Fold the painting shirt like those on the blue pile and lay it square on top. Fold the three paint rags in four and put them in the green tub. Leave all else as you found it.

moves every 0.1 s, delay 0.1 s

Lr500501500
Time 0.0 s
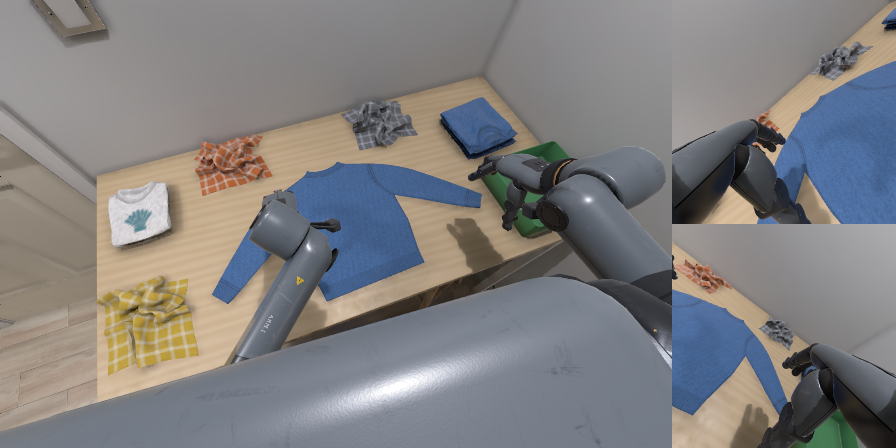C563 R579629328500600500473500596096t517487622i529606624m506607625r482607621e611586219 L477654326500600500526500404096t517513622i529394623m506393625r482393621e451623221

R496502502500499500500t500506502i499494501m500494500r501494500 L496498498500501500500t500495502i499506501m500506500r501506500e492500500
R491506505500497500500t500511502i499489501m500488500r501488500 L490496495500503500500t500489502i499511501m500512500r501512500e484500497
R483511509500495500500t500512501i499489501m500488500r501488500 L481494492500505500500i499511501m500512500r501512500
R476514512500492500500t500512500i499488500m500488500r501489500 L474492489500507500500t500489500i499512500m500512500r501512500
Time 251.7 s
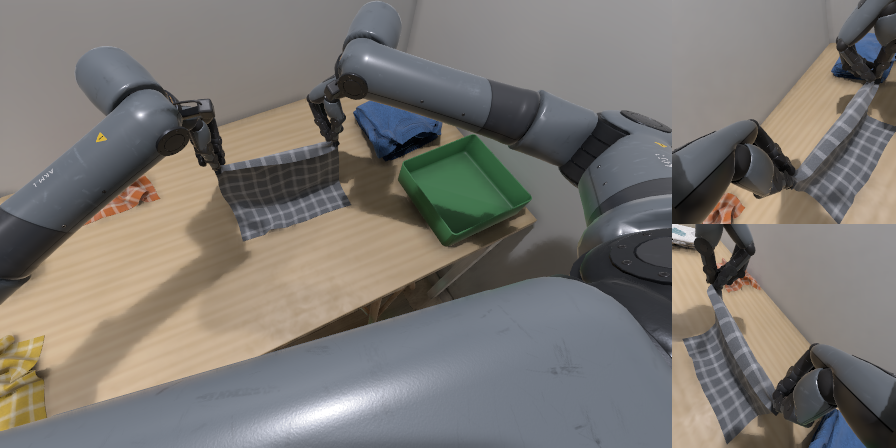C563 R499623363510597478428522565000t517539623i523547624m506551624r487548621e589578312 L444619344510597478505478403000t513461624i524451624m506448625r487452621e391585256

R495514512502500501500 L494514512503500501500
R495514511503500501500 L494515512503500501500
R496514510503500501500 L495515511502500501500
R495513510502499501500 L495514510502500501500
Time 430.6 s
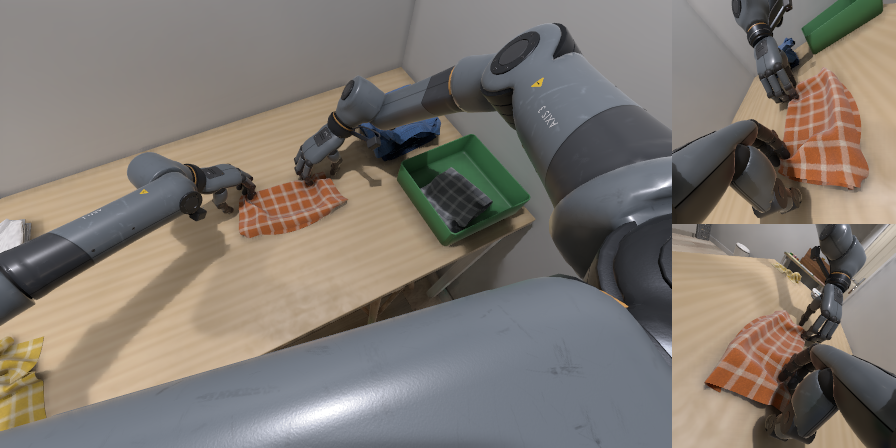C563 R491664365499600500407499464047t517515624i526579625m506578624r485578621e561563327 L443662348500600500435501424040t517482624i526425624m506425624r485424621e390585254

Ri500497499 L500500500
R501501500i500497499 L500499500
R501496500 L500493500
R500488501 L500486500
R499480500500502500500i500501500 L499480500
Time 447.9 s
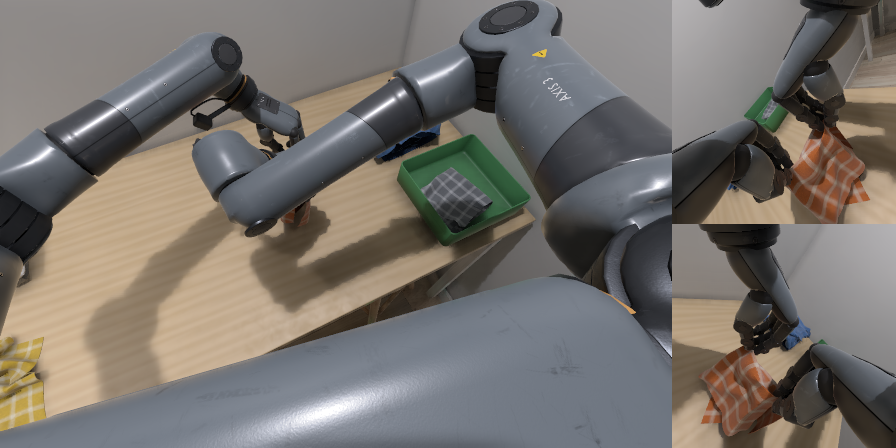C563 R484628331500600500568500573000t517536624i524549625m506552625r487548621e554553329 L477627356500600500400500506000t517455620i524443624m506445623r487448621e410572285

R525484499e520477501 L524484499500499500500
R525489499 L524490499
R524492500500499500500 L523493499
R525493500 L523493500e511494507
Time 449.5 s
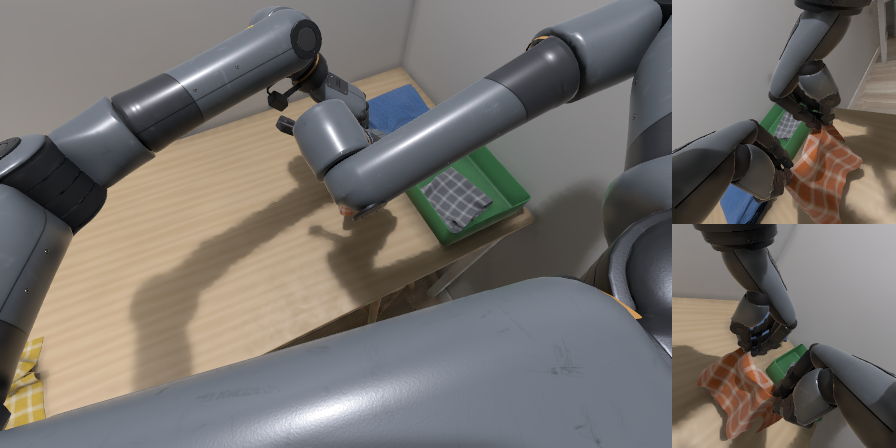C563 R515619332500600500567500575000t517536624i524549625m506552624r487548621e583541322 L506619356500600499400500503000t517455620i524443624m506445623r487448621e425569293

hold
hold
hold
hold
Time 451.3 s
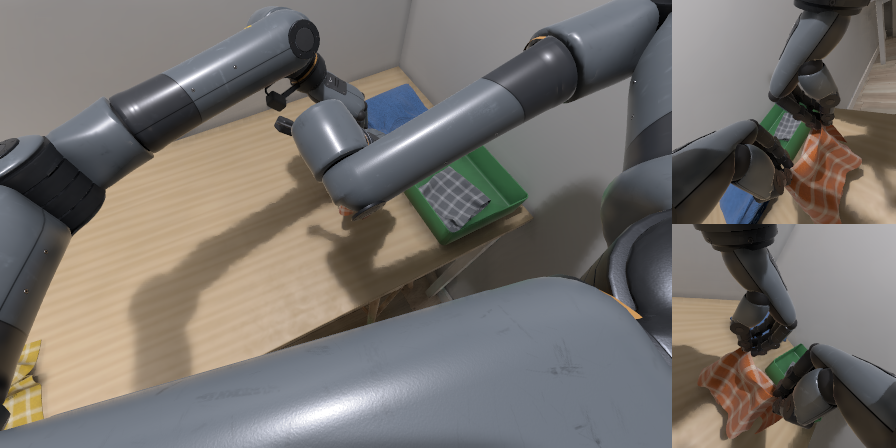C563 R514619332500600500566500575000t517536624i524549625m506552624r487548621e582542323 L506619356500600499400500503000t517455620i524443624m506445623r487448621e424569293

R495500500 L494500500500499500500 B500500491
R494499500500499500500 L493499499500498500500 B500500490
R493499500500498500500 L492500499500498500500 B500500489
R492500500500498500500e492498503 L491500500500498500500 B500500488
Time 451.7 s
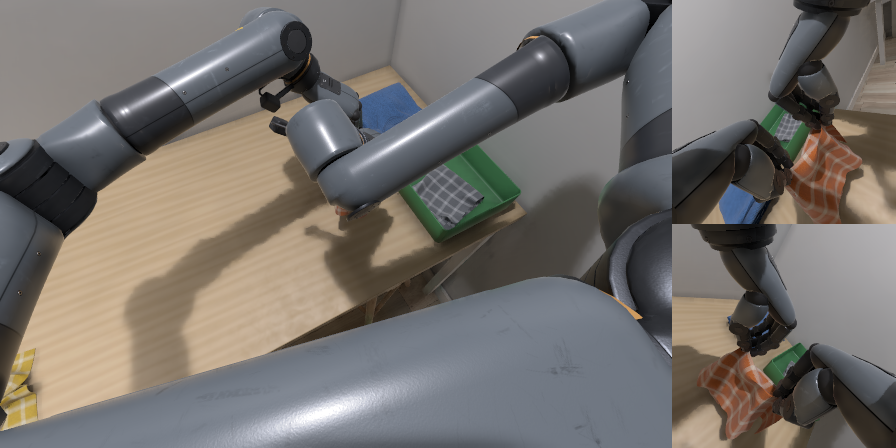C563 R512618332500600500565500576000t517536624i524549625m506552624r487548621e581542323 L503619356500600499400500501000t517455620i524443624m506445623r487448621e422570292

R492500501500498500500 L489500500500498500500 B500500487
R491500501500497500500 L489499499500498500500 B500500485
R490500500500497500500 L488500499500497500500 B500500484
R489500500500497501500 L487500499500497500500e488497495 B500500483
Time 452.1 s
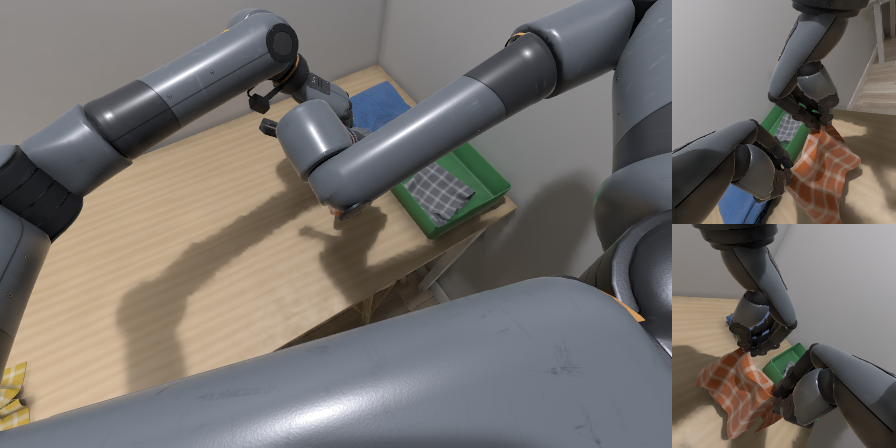C563 R509619333501600500562500579000t517536624i524549625m506552624r487548621e577541325 L498619356500600500400500497000t517455620i524443624m506445623r487448621e418570290

R488500500500497501500 L485500499500497500500 B500500483
R487500499500497500500 L484500499500497500500 B500500482
R486500499500497500500 L483500498500497500500 B500500481
R485499499500496500500 L483499498500496500500 B500500480
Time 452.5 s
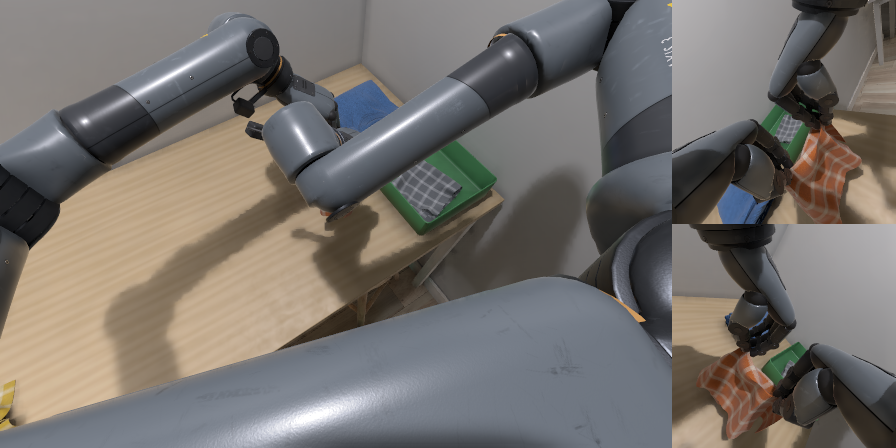C563 R502619332500600500558500582000t517536624i524549625m506552625r487548621e573543326 L491619355500600500400500492000t517455620i524443624m506445623r487448621e412570287

R485499500500496500500 L483500498500496500500 B500500479
R485500499500496500500 L482500497499496500500 B500500478
R485500498500496500500 L481500497499496500500 B500500477
R484500499500496500500e486498503 L480500497500496500500 B500500477
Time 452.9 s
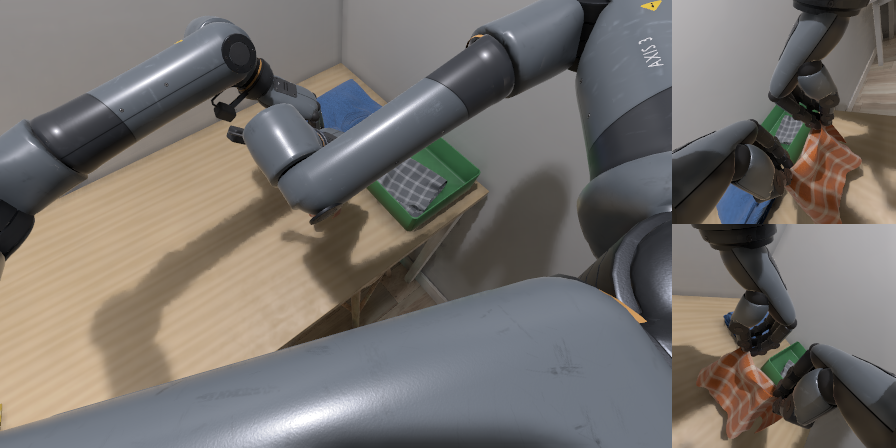C563 R496619332500600500553500585000t517536624i524549625m506552625r487548621e567544328 L483619354501600499401500486000t517455620i524443624m506445623r487448621e406570283

R482500498500495500500 L479500496500496500500 B500500477
R482499497500495500500 L478500495500496500500 B500500477
R482499497500495500500 L478500495500495500500 B500500476
R482500497500496500500 L479499495500495501500 B500500475
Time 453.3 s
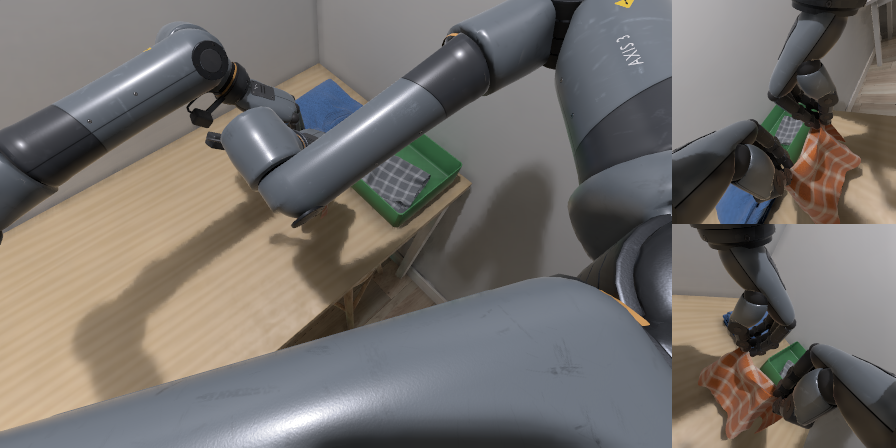C563 R489618331501600500547500588000t517536624i524549625m506552625r487548621e561543329 L475619352501600499402501480000t517455620i524443624m506445623r487448621e401570278

R482500497501496501500 L479500494500495501500e485494487 B500500475
R482499497500495501500 L478500494500495500500 B500500475
R481500496500495500500 L477500493500495500500 B500500475
R481500495500495500500 L478500493500495500500 B500500475
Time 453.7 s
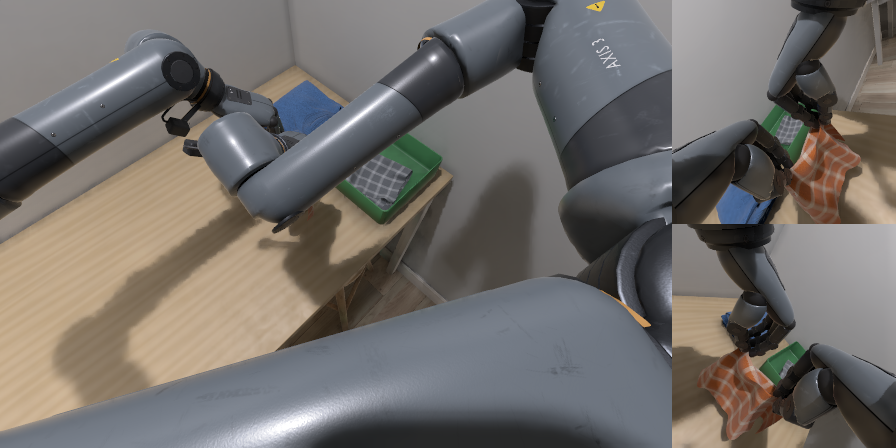C563 R481619330500600500541500591000t517536624i524549625m506552625r487548621e555544330 L466619350500600500404500473000t517455620i524443624m506445623r487448621e394569272

R481500495500495500500 L477500492499495500500 B500500475
R481500495500495500500 L477500492499495500500 B500500475
R482500494500495500500e484498500 L478500492500495500500 B500500475
R482500494500495500500 L479500491500496500500 B500500475
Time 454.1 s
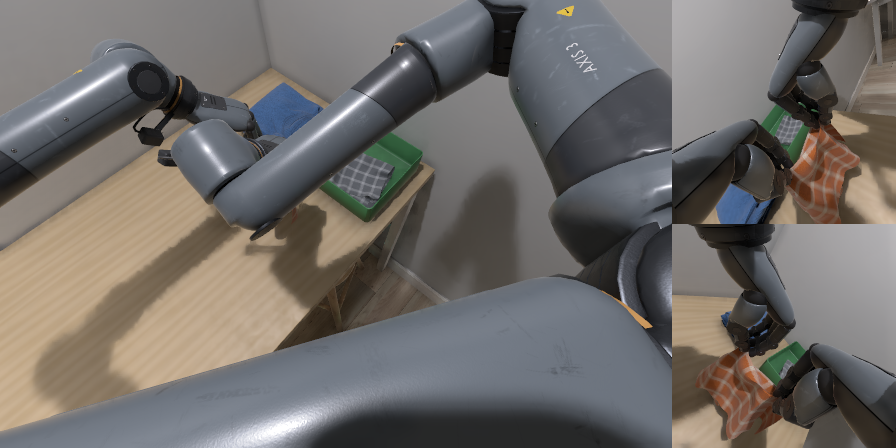C563 R472619327500600500533500594000t517536624i524549625m506552625r487548621e547545329 L455619346500600499406500465000t517455620i524443624m506445623r487448621e387567263

R481500494500495500500 L479500490500496500500 B500500475
R482500493500495500500 L479500490500495500500 B500500476
R482499493500495501500 L479499490500495500500 B500500476
R482499493500495501500 L479500490500495500500 B500500477
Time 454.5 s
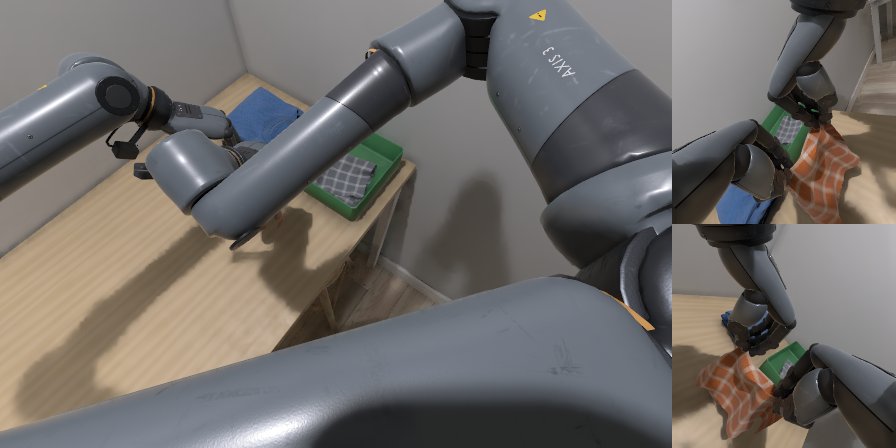C563 R465619325501600500527500596000t517536624i524549625m506552625r487548621e541546329 L447620343500600500409500459000t517455620i524443624m506445623r487448621e383566256

R483499493500495500500 L480500490500495500500 B500500477
R484500492500495500500 L481500489499495500500 B500500478
R484500492500495500500e486497497 L481500489500496500500 B500500478
R484500492500496500500 L482500490500496500500 B500500479
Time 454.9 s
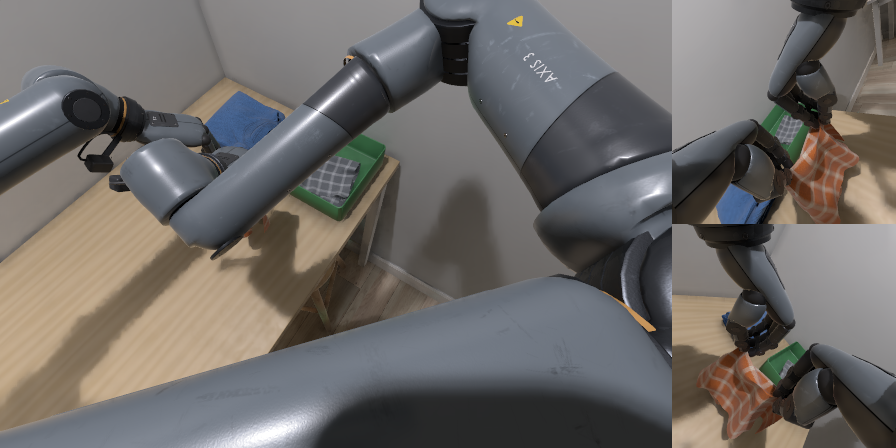C563 R457619321500600500519500598000t517536624i524549625m506552625r487548621e534546327 L437619337501600500412500452000t517455620i524443624m506445623r487448621e379563247

R485499493500496500500 L483500489500496500500 B500500480
R486500492500496500500 L483499490500496500500 B500500481
R486500492500496501500 L484500489499496500500e495488486 B500500482
R487500492500496501500 L485500490499496500500 B500500483
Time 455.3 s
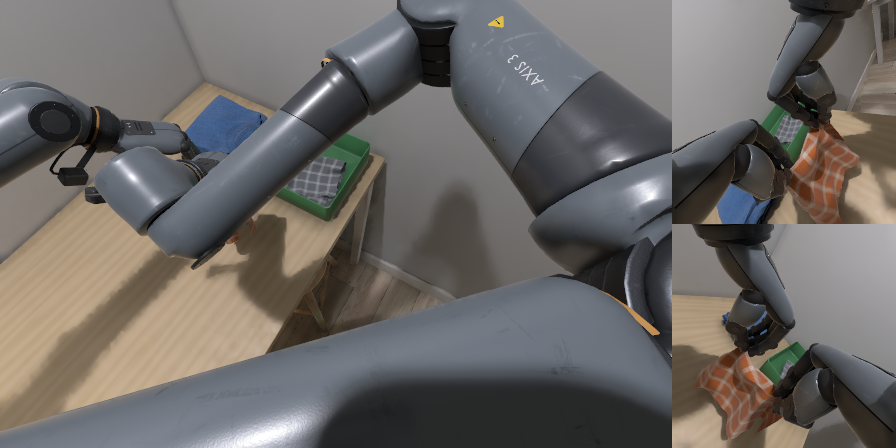C563 R451619318500600500514500599000t517536624i524549625m506552625r487548621e530546326 L431619334501600500415500447000t517455620i524443624m506445623r487448621e377560241

R488499493500496500500 L486500490500496500500 B500500484
R489499493500496500500 L486500490500496500500 B500500485
R489500493500497500500 L487500491500497500500 B500500486
R490500494501497500500 L489500492500497500500 B500500487
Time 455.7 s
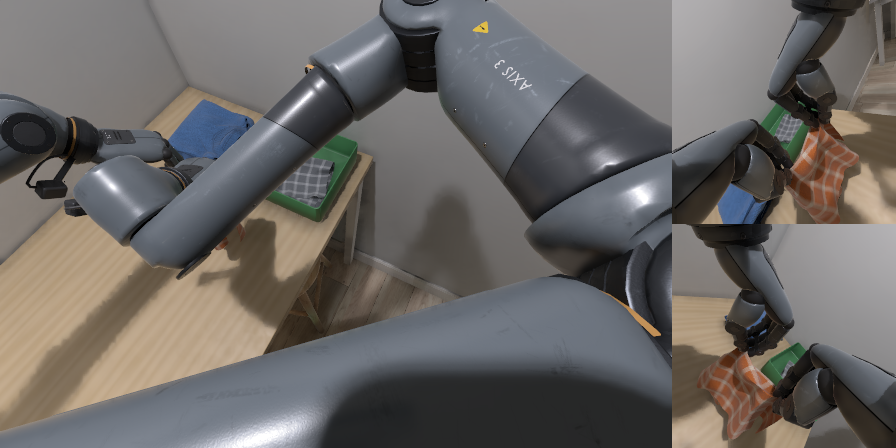C563 R446619315500600500508500600000t517536624i524549625m506552625r487548621e525547324 L424619329501600499419500442000t517455620i524443624m506445623r487448621e375555234

R491500494500497500500 L490500492500497501500 B500500488
R492500494500497500500 L490500492 B500500489
R493500495500498500500 L491499493500498500500 B500500491
R494500495500498500500 L492499493500498500500 B500500492
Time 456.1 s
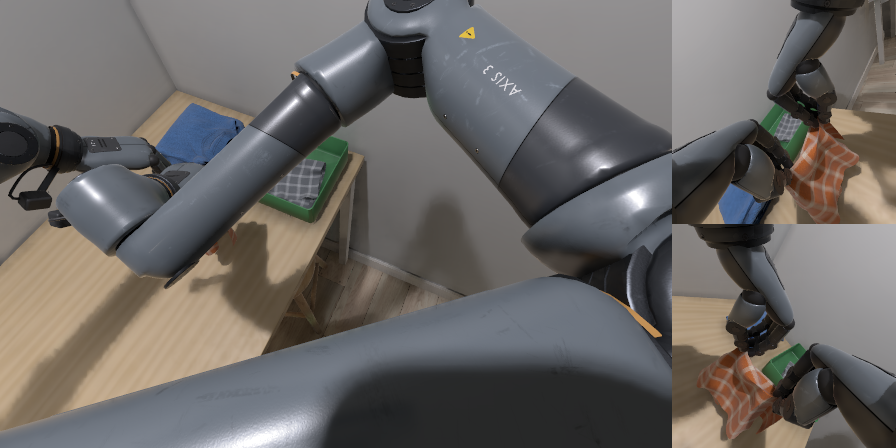C563 R442619313500600500504500600000t517536624i524549625m506552625r487548621e522547323 L420619326500600500420500440000t517455620i524443624m506445623r487448621e374553230

R494500495500498500500 L493500494500498500500 B500500493
R495500496500498500500 L494500495500498500500 B500500494
R496500497 L495500496 B500500496
R496500497500499500500 L496500496500499500500 B500500497
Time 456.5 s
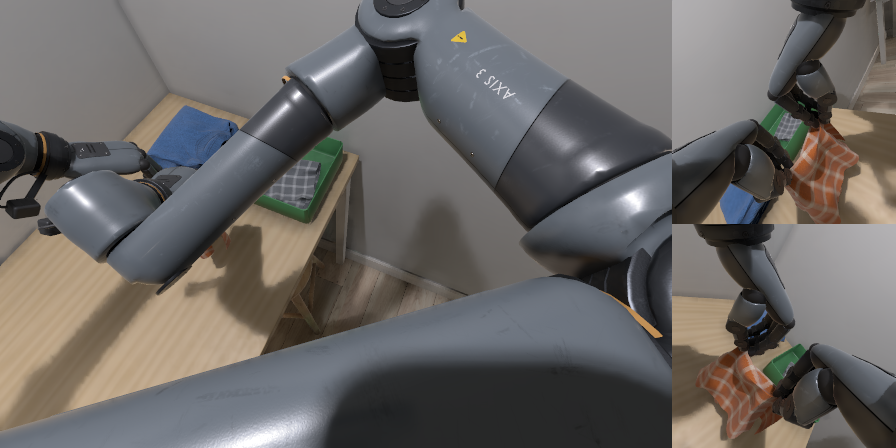C563 R440619311500600500501500600000t517536624i524549625m506552625r487548621e520547322 L418619323500600500422500437000t517455620i524443624m506445623r487448621e374550227

R497500498e496496498 L496500497500499500500
R498500498 L497500497500499500500
R499500498500499501500 L498500498
R499500498 L499500498
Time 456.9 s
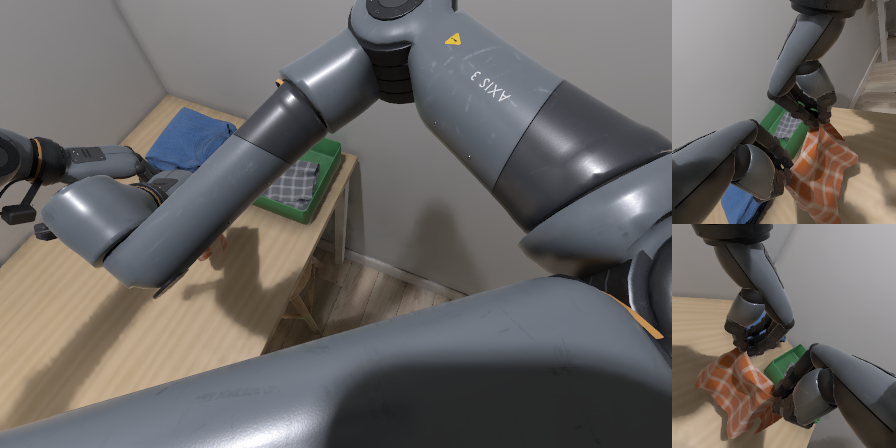C563 R438620310500600500500500600000t517536624i524549625m506552625r487548621e519547321 L416620322500600500423500436000t517455620i524443624m506445623r487448621e374549226

hold
hold
hold
hold
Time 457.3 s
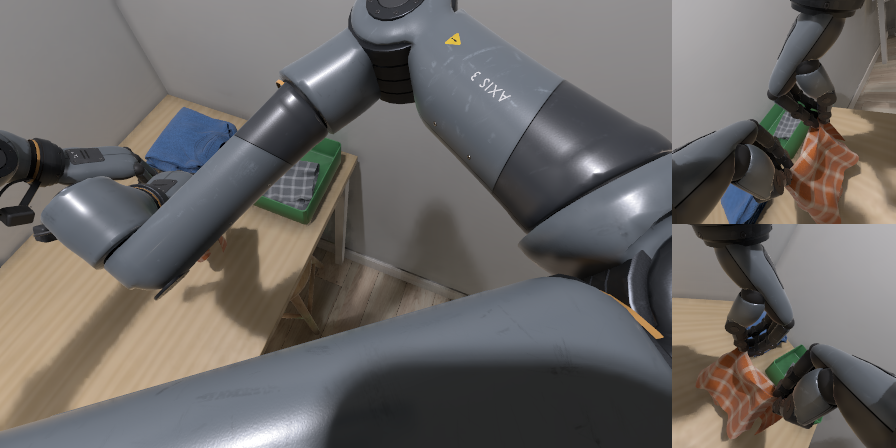C563 R438620310499600500500500600000t517536624i524549625m506552625r487548621e519547321 L416620322500600500423500436000t517455620i524443624m506445623r487448621e374548225

hold
hold
R504500501 L504500502
R508500503 L508500503
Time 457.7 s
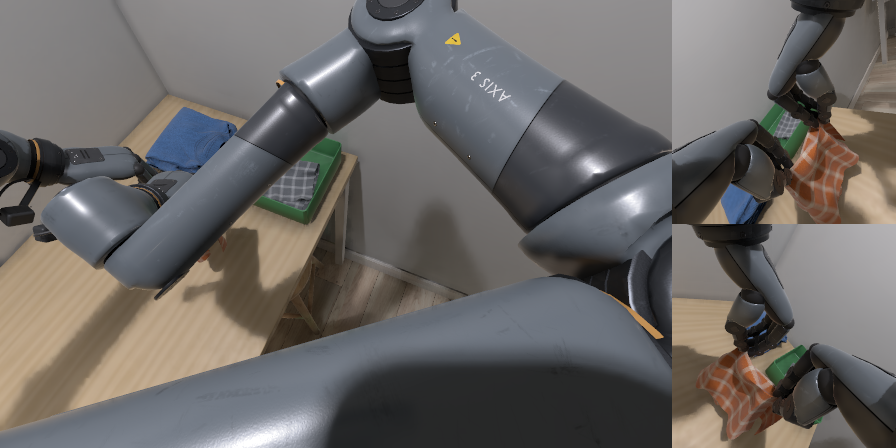C563 R439619310499600500500500600000t517536624i524549625m506552625r487548621e519547321 L416620322500600500423500436000t517455620i524443624m506445623r487448621e374549226

R512500506 L512499505
R515500508 L516499508
R518500510 L518499511500499500500
R520500512500499499500 L520500512
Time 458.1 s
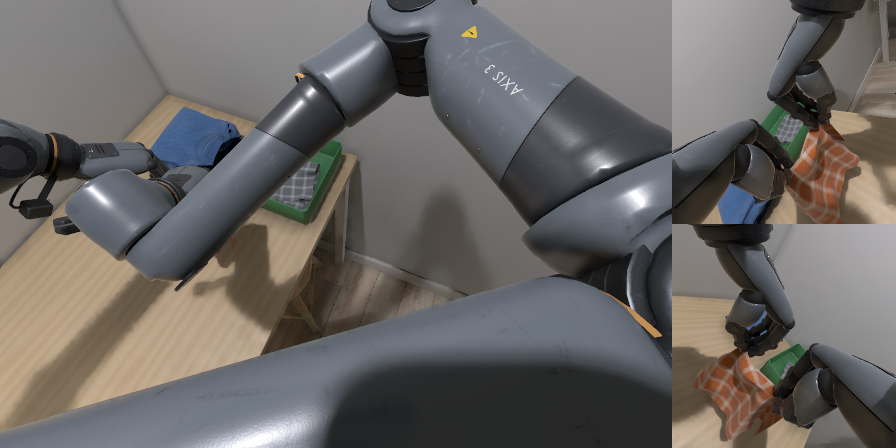C563 R445620313499600500500500600000t517536624i524549625m506552625r487548621e525547324 L423620325501600500423500436000t517455620i524443624m506445623r487448621e374552230

R521500513 L521500513
R521500514e522493508 L521500513501499501500
R521500515e523493507 L520499514
R520499516499499500500e525494506 L520500515500499500500
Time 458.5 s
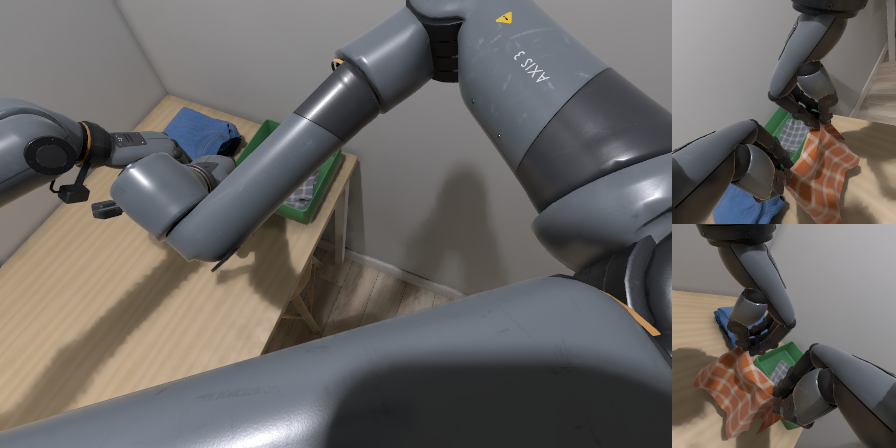C563 R452620318500600500499500600000t517536624i524549625m506552625r487548621e533545326 L430620330500600500424500435000t517455620i524443624m506445623r487448621e375556235

R520501517e525496505 L520500516
R520502518499500500500e524495504 L520502516499500500500
R520503518499500500500 L519503517499499501500
R519504519499499500500 L519504517499499501500
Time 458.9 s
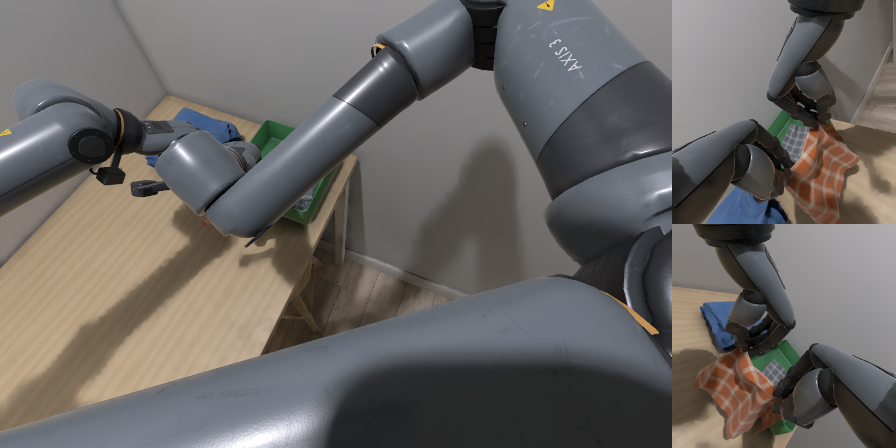C563 R461620326499600499498501600000t517536624i524549625m506552625r487548621e543543329 L439621337500600499425499434000t517455620i524443624m506445623r487448621e378562244

R518506519499499500500 L517505518
R516506520498500501500 L515506518499500501500
R514507520 L514507519
R512509520499500500500 L512509520499500501500
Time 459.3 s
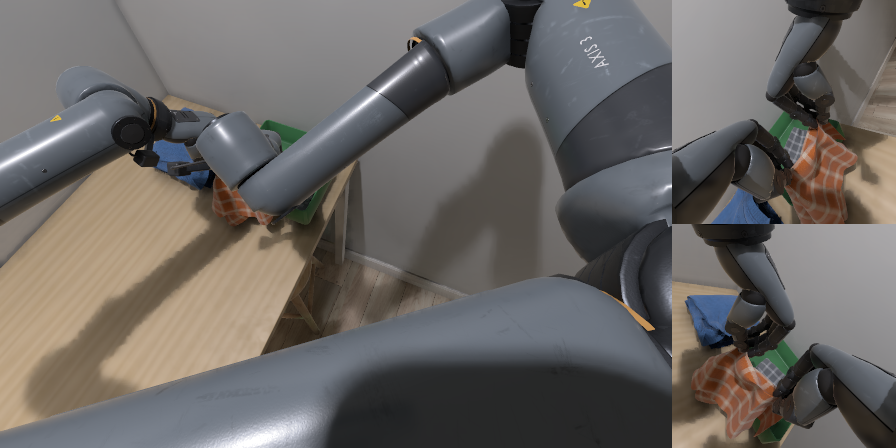C563 R468623334499600497497503600000t517536624i524549625m506552625r487548621e553543329 L446623345499600497425497434000t517455620i524443624m506445623r487448621e382567254

R510511520499500501500 L509512520
R509514520498500501500 L508514519499500501500
R508516519 L508515518499500501500
R508516518499500501500e506503500 L508516518499500500500
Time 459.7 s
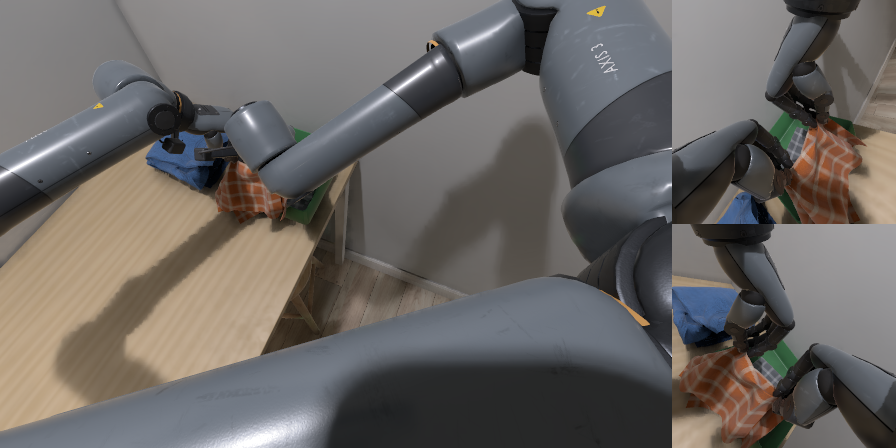C563 R472629344498600494497506600000t517536624i524549625m506552625r487548621e559546329 L450629354497600494425494434000t517455620i524443624m506445623r487448621e390572265

R508517516 L507517516
R507517514500500500500 L506517514
R506516511 L505516512
R504514509 L504514509
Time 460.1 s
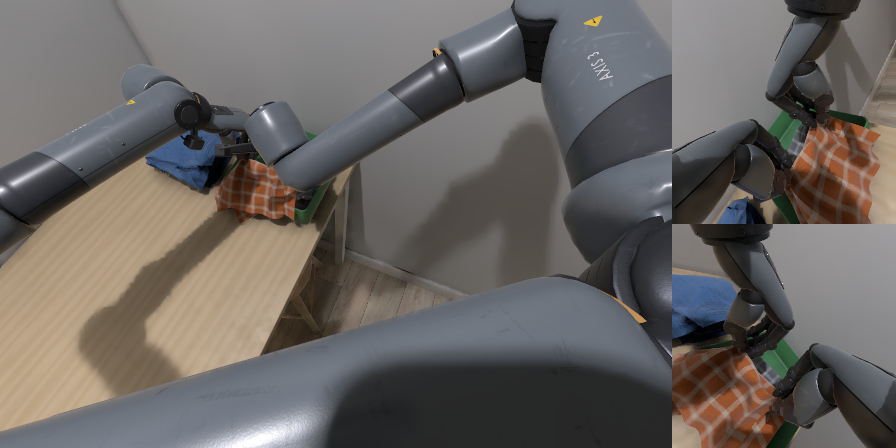C563 R475636349497600494497506600000t517536624i524549625m506552625r487548621e560547329 L453635360498600493425494434000t517455620i524443624m506445623r487448621e394575269

R503511507 L502511506
R502508505 L501508504
L501505502
hold
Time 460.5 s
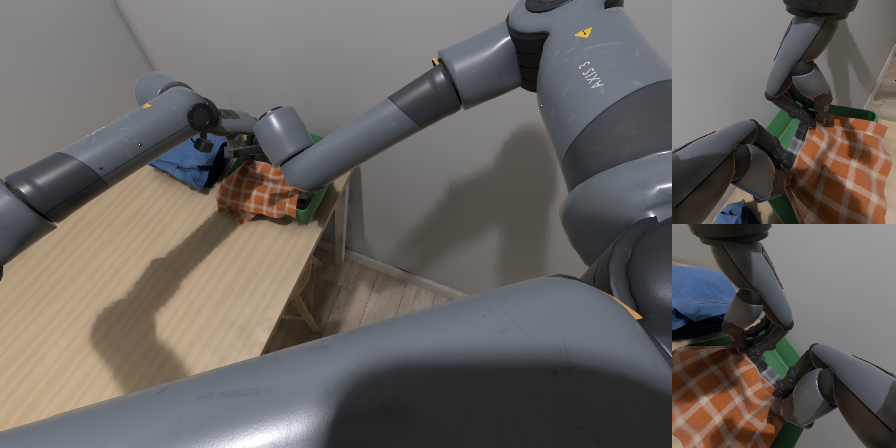C563 R476640352497600494497506600000t517536624i524549625m506552625r487548621e561550329 L454640363498600494425494434000t517455620i524443624m506445623r487448621e398577272

R501500499 L500500500
L500499500
hold
hold
R501501502 L501501502
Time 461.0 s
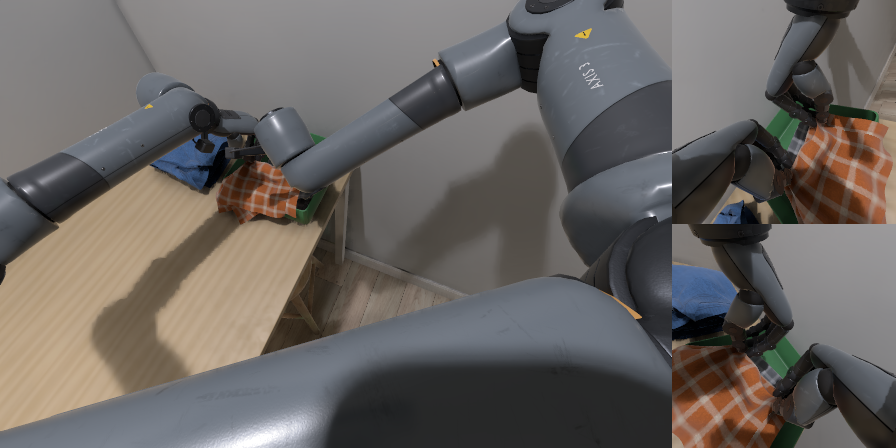C563 R476640352497600494497506600000t517536624i524549625m506552625r487548621e561550329 L454640363498600494425494434000t517455620i524443624m506445623r487448621e398577272

R501503504 L502503503500500501500
R503505505 L503505505
R504506507 L504506506
R504506509 L504506508
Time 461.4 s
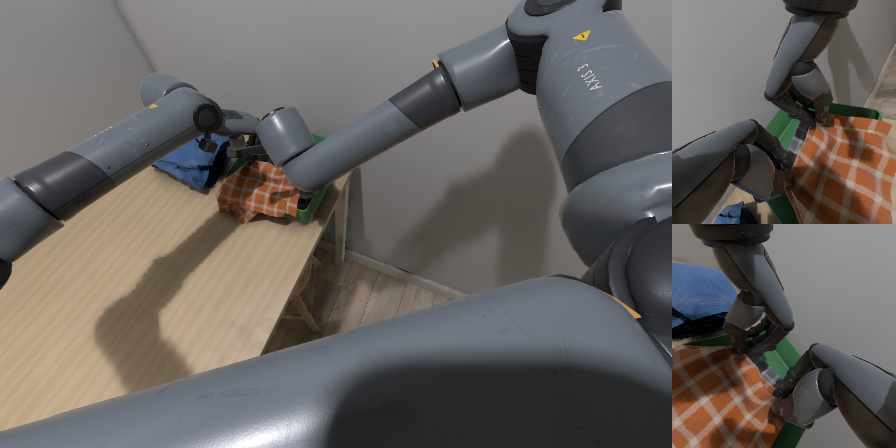C563 R477642354497600494497506600000t517536624i524549625m506552625r487548621e561552328 L455642365497600494425494434000t517455620i524443624m506445623r487448621e400578274

R504506509 L504506508500499500500
R504506508 L504506508
R504506509 L504506508
R504505509 L505506509
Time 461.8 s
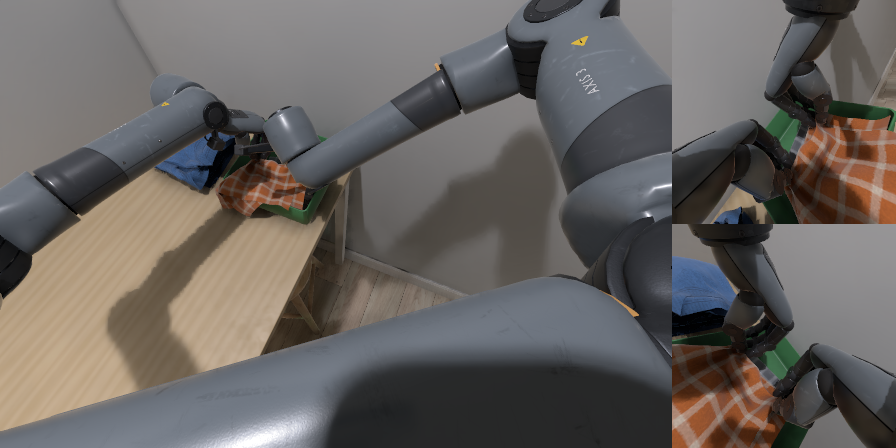C563 R478644358497600494497506600000t517536624i524549625m506552625r487548621e562553328 L457644368497600493426494433000t517455620i524443624m506445623r487448621e404579277

R504505509500499500500 L504505509
R504504510e500499500 L504504510
R504504510e500498500 L504504510
R504504509 L504505509
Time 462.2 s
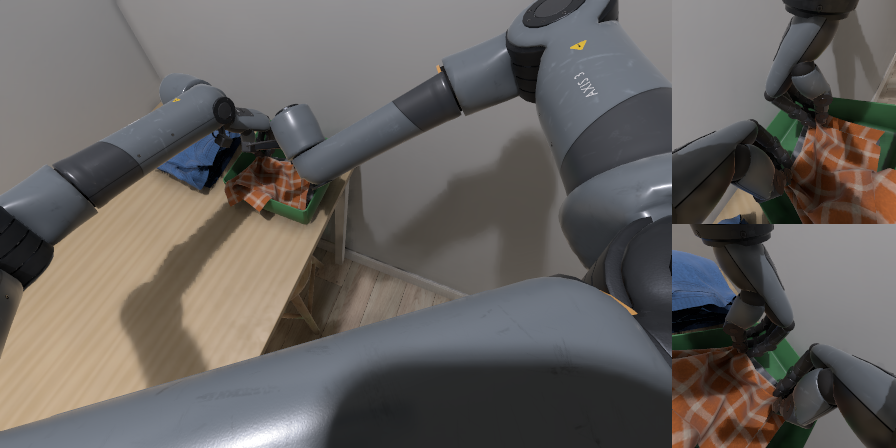C563 R480647362497600494496506600000t517536624i524549625m506552624r487548621e562553328 L458647372497600493426493433000t517455620i524443624m506445623r487448621e409580280

R504506508501500499500 L504506508501500500500
R504506508502500499500 L503506508502500500500
R503506507502500499500 L502506507502500500500
R503505506 L502505506502500499500
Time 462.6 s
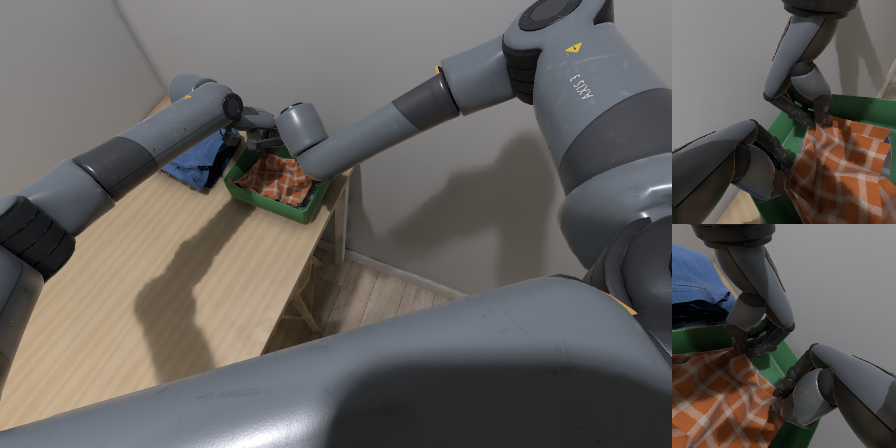C563 R481649366498600495496505600000t517536624i524549625m506552625r487548621e562555328 L460649376497600495426494433000t517455620i524443624m506445623r487448621e413581282

R502503503501500500500 L502503504
R501502501501500500500 L501502502501500500500
hold
R500500500
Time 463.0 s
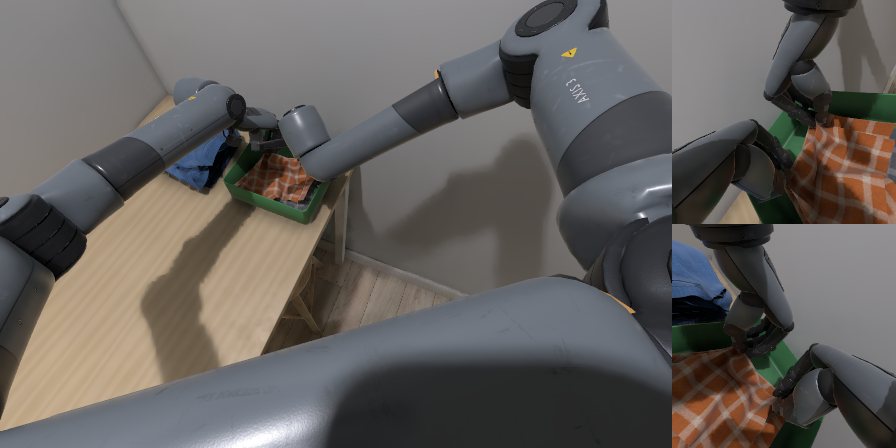C563 R482651367499600496496503600000t517536624i524549625m506552624r487548621e562556328 L461651378498600497426496433000t517455620i524443624m506445623r487448621e414581283

hold
R501500500 L500500500
R502500501501500500500 L501501501501500499500
R502501501503501499500 L502502503502500499500
R501503501504501498500 L503503504504500498500
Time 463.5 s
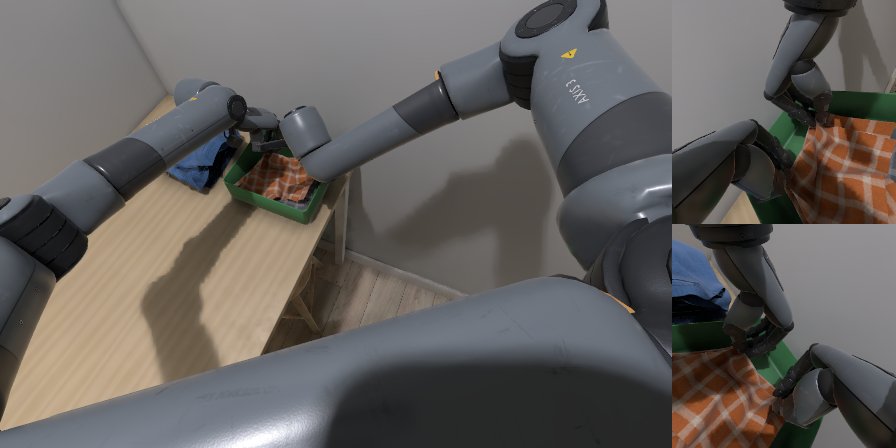C563 R483651367499600499497501600000t517536624i524549625m506552625r487548621e562556328 L461651378499600498426498433000t517455620i524443624m506445623r487448621e415582283

R501506501504500498500 L502505503504500498500
R500507500504500498500 L501507501504500498500
R500508499504500499500 L500508500504500498500
R499508498503500499500 L499509499503500499500
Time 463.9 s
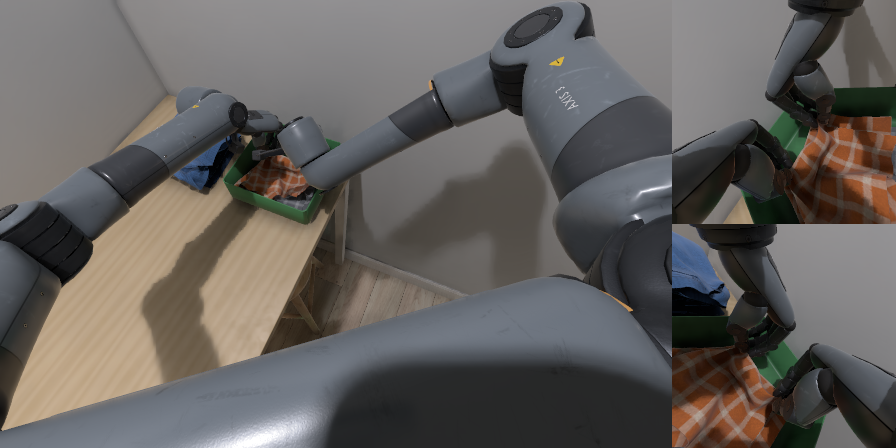C563 R483654368502600504497496600000t517536624i524549625m506552624r487548621e560559328 L462654379502600504426504433000t517455620i524443624m506445623r487448621e415584281

R500509498502500499500 L500509499503500499500
R500506499 L501506500
R500502500501500500500
hold
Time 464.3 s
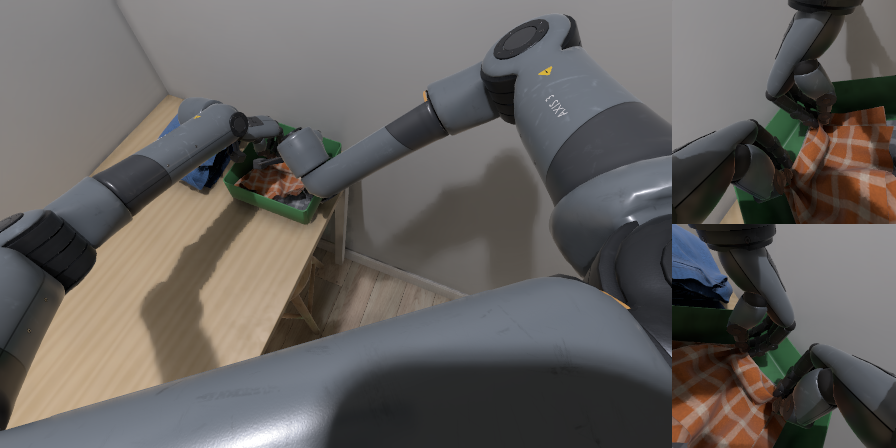C563 R483656367502600506497494600000t517536624i524549625m506552624r487548621e559561327 L462657379503600506426507433000t517455620i524443624m506445623r487448621e415586280

hold
hold
R500499499501500499500 L499499500501501500500
R500499498502500498500t503520492i499491495m500497497r500504500 L499499500502501499500t502491497i499508497m500502499r500497500
R500499498503500498500t501505497i500505499m500506499r499512500e496498501 L499499499503500498500t501506501i500498499m500494500r499493500e493500497
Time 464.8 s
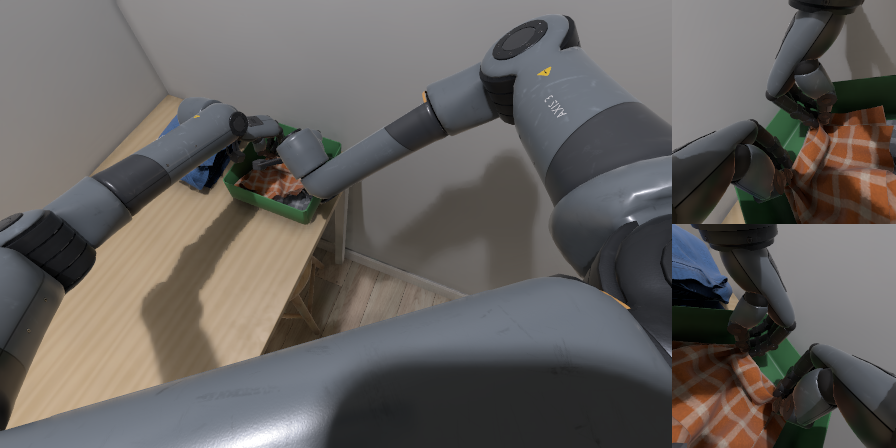C563 R483656367504600508497492600000t517536624i524550625m506552624r487548621e558561327 L462656379503600508425508434000t517455620i524443624m506445623r487448621e415586280

R500499498503499499500t500494500i501514501m500510500r499516500e496497501 L498498499504500498500t500516503i501492501m500489501r499487500
R500498498503499499500t500491500i501514500m500512500r499512500e496499501 L498498499503500499500t500518503i501491501m500489501r499490500
R500498498503500498500t500490501i501512500m500510500r499508500e498500500 L498498500503500499500r499492500
R501497499503500498500t500495501i500505500m500505501 L499498500503500499500m500498500
